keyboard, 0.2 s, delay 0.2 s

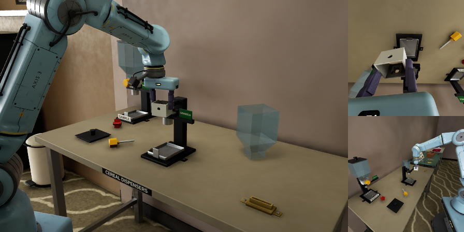R -61 265 953, 0 100 0, -90 0 43, 50. Base. Camera 1202, 0 31 95, 100 0 0

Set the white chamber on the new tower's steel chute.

> d8 f2 w29 e5 x10
